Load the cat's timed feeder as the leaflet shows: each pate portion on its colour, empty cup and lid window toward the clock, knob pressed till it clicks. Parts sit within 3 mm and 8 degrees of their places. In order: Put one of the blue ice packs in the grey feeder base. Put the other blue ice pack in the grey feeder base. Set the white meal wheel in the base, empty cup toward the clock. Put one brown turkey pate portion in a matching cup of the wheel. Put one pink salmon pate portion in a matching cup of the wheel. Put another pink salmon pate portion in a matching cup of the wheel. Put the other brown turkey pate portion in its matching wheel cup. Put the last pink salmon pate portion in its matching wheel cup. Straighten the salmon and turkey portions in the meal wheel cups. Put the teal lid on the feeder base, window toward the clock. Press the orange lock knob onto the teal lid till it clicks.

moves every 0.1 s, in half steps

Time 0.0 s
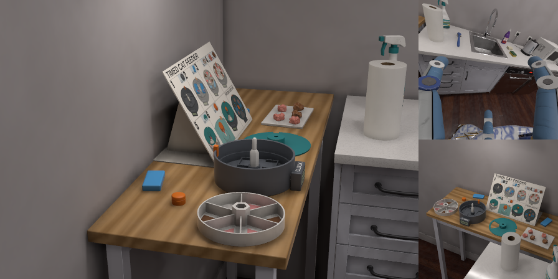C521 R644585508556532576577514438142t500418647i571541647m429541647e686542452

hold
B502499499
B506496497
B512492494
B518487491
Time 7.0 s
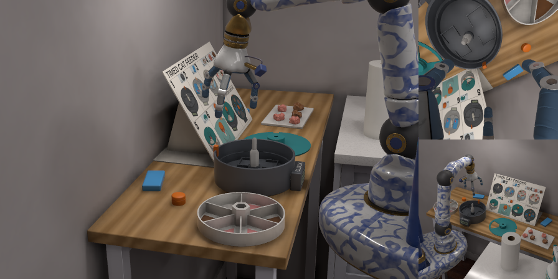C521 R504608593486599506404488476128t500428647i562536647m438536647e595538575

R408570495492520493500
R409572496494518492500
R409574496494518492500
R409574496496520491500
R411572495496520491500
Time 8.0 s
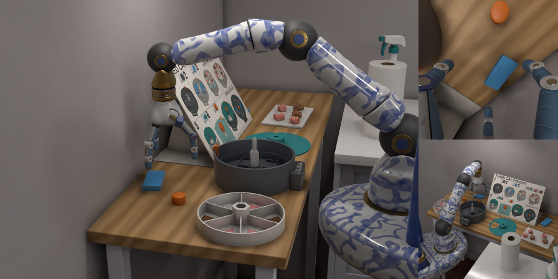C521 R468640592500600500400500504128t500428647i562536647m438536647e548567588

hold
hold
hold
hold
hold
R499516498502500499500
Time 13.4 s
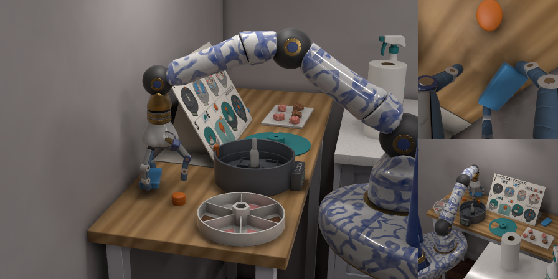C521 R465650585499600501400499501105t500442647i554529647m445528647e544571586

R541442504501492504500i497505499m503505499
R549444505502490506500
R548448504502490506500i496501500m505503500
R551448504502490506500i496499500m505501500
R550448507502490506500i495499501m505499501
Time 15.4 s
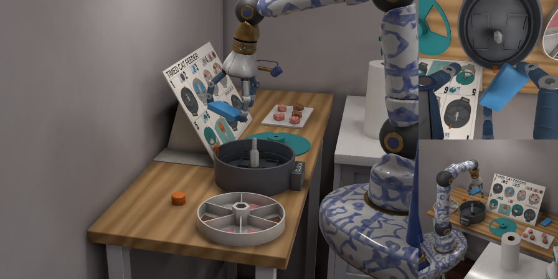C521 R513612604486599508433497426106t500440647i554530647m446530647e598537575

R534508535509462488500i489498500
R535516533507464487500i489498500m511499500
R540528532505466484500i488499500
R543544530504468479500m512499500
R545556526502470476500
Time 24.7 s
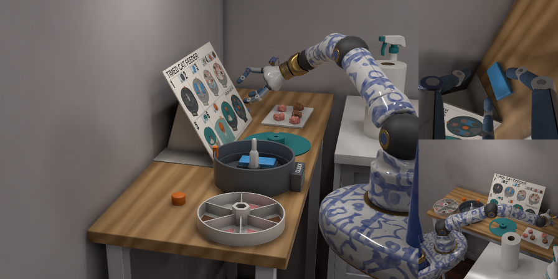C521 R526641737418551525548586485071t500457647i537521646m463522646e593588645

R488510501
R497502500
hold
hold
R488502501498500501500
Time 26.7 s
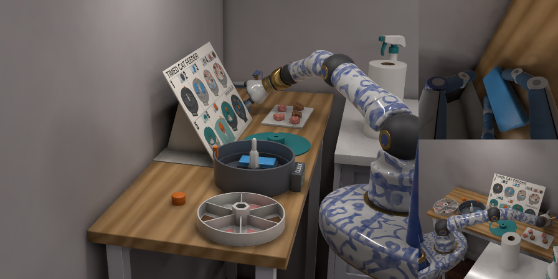C521 R512652739417550525548586484052t500468645i531516646m469517646e586600647

hold
hold
Rt500501500
hold
R501494502
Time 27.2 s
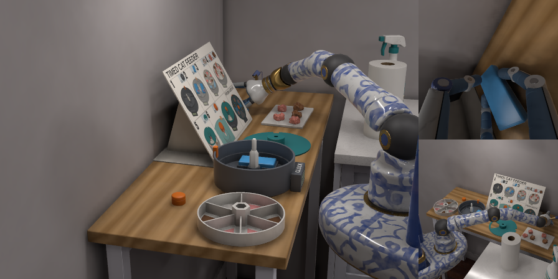C521 R512652739417550525548586484041t500479642i530510645m470511645e586600647

R506480505
R518466507
R534454505
R550448497500500497500
R567444489501498494500
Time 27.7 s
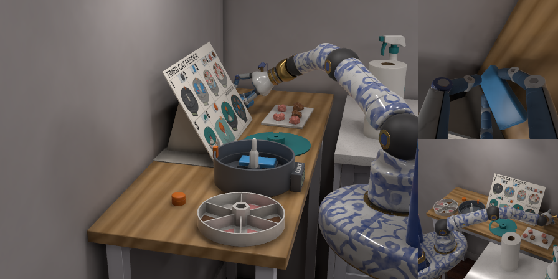C521 R519644739418551526548586484041t500479642i530510645m470511645e589594646

R574446481501498492500
R578448481501498492500
R574448471504496489500
R567450459509494483500
R549454445515492476500
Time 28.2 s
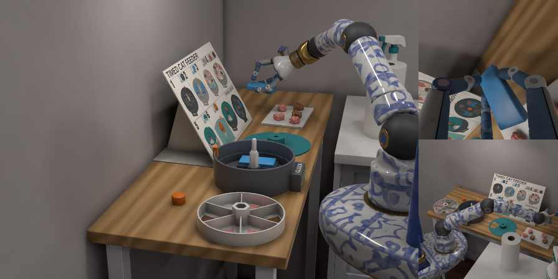C521 R537631732422557526556582489041t500479642i530510645m470511645e597574638

R527464437517488469500
R509476436519486468500
R495482434519484468500
R489484430519482468500
R483484425517480467500
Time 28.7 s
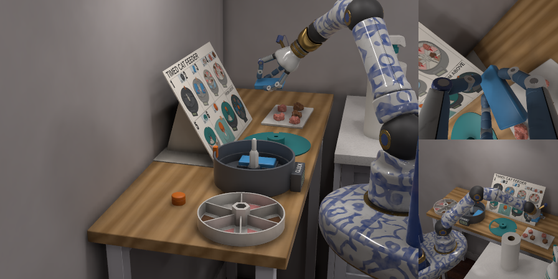C521 R540625715436571528576564509041t500479642i530510645m470511645e594557621

R477484417516478468500
R467484407514474472500
R461486399512472476500
R458486396510472477500
R456486396509470478500
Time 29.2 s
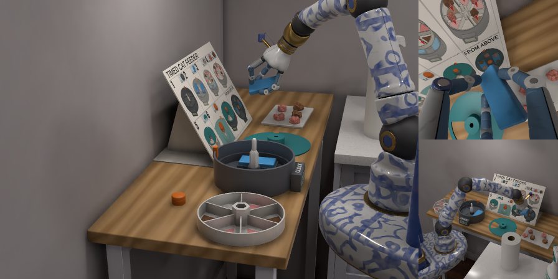C521 R532622691448582525584542534041t500479642i530510645m470511645e592546603

R454486394507470480500
R456486396507470480500
R456486396505470481500
R456486396505468481500
R456486396504468482500
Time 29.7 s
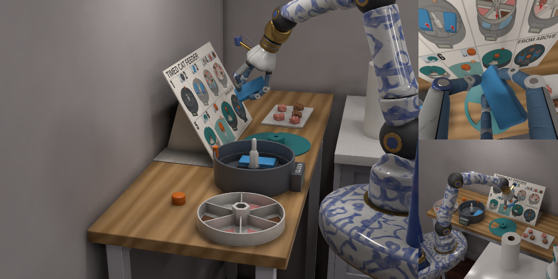C521 R521618664457589518577525559041t500479642i530510645m470511645e592541589

R456486396504468482500
R454486394505468484500
R456486396503468485500
R457488394502468483500
R456488396501468484500
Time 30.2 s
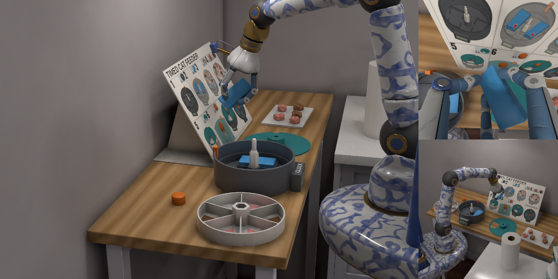C521 R509615637467594511560511579041t500479642i530510645m470511645e592539582

R456486396501466484500
R457486394500466487500
R457488394500466487500
R454492397497466487500
R451502399497466487500
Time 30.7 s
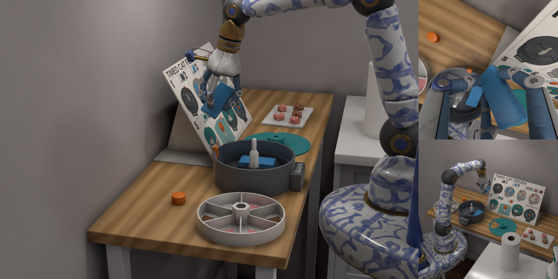C521 R498612610477597503534505594041t500479642i530510645m470511645e587540579

R451516406496466485500
R451536419495466484500
R450556438493468485500
R453572455492470486500
R457576467492474486500
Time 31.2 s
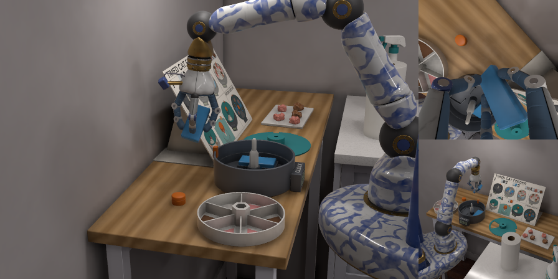C521 R485623590491599494506506600041t500479642i530510645m470511645e569548581

R462574476493480488500
R469562483494484489500
R480544487495488494500
R490526493498492497500
R496510498
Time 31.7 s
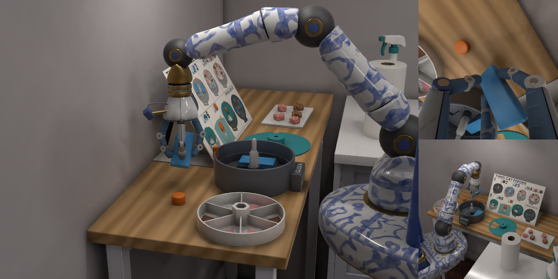C521 R478637586501599489493511599041t500479642i530510645m470511645e556558583

hold
hold
R500498500
hold
R500500500498500501500t500499501i483498495m517497495
R500506500496500501500t500498500i484499495m515498495
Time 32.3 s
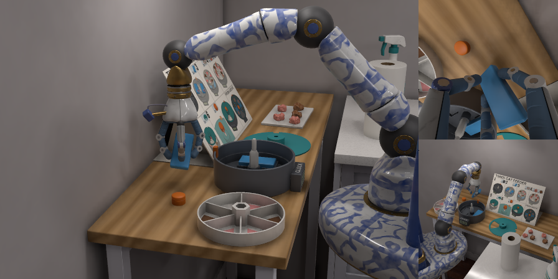C521 R478638586501599488493512599041t500478643i530510645m470511645e556558583

R499512498492500499500t500498501i485499496m514498496
R500524497486500498500t500498501i486499496
R499534496479500499500m513499497
R499540496475500497500t500499500i487500496
R499538496475500497500t500499500
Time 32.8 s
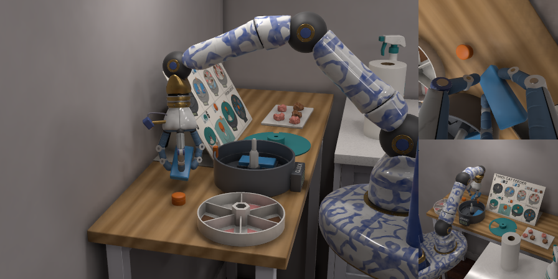C521 R478646584503596472493528596043t500476643i530510645m470511645e553562589

R500536497482500499500i487500497
R499530498489500498500i487500497m512499497
R500522503494500499500
R500516507
R502512509
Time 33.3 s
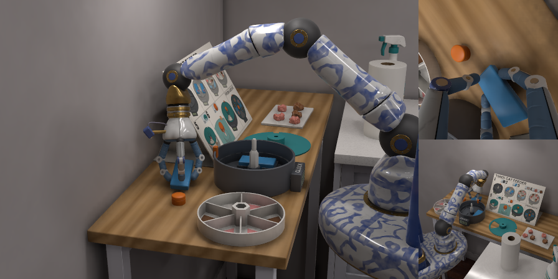C521 R478652585503594465493535593044t500475643i530511645m470512645e551566593

R499510508
R499510508
R500510507
R500512507i488499497
R500512507t500499500i489498497m511498497
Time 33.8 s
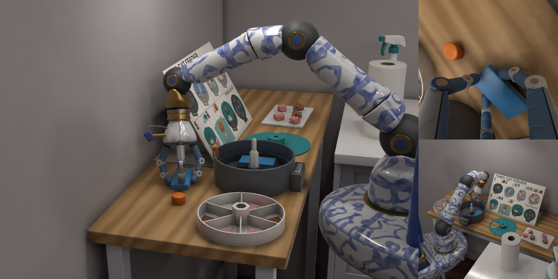C521 R478655587503594465493535593044t500475643i530511645m470512645e550567594

Rt500490503i497502500m502502500
R501500502t500471505i517513503m484513503
R500498500t500460503i530524502m469522502
Rt500465500i533523500m467523500
R501504502i530522496m469523496
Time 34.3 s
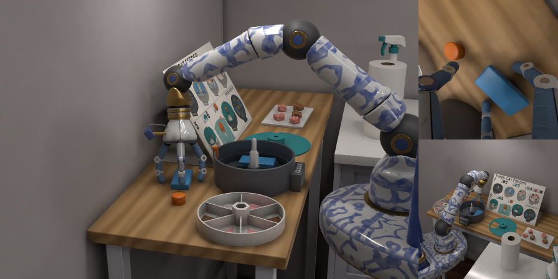C521 R478653587503594465493535593109t500432648i555527648m447525648e550567594

R500508503i523519494m475520494
R500508503i516515494m480518493
R501506502i508511496m488514495
R501496502i502507498m495510497
R500484500i497504501m501505500
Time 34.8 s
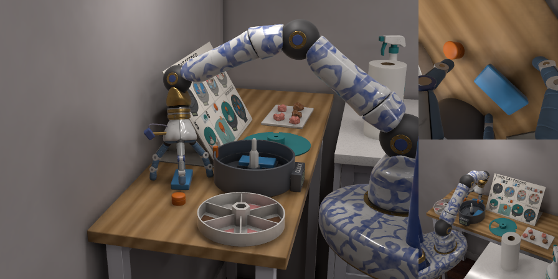C521 R478653587503594465493535594142t500428647i573545642m425546642e550567594

R500476500500500500500i493497503m508496504
R500478500502498503500i491492504m511491505
R497482502505496506500i492492503m510491504
R495484504506496508500m506494502
R495486504507494510500
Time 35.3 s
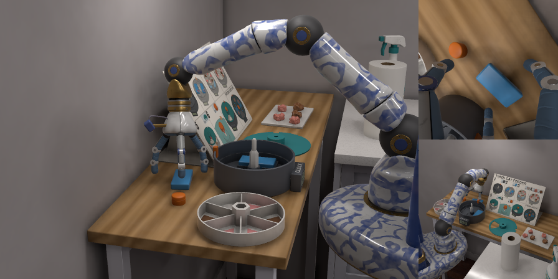C521 R477648588500595469489531595130t500428647i563537646m437537647e552564593

R495488504509494508500
R495490504510494510500
R495492504510494510500
R495492504510492510500
R495492504509492508500
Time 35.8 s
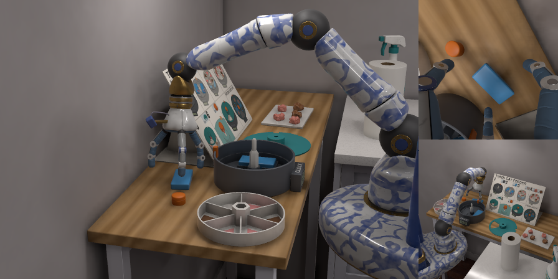C521 R475646589494597477481521596129t500428647i563537646m437536647e555561590

R495494504510494510500
R496494505510494510500
R498492504510494510500
R495492504509494508500
R494492502509494508500
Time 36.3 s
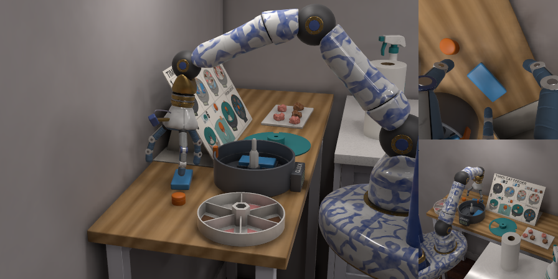C521 R474644590487598485475511596129t500428647i563537646m437536647e558557588

R495494504510492510500
R495494504512492509500
R495494504510494507500
R495494504510494507500
R496494505512494509500
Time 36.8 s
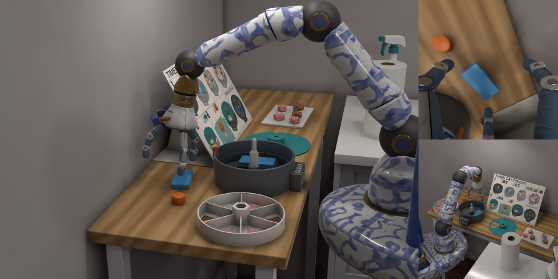C521 R472643592480598493468500595129t500428647i563537646m437536647e560555586

R498492504512494509500
R495492504512494509500
R495494504509494508500
R497496502508494507500
R498496501506496505500
